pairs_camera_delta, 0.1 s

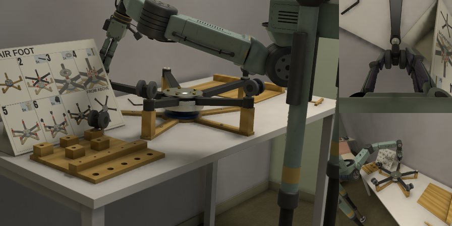R -219 -177 1874, -39 88 27, -9 26 -96, 48. Base. Camera 513, 3 -96 -26

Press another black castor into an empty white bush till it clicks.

position x=+0 y=+2 z=+0 rotation rx=-0.1 ry=+0.0 rz=+0.0 grip=-9 | base forward=+0 left=+0 turn_left=+0.0
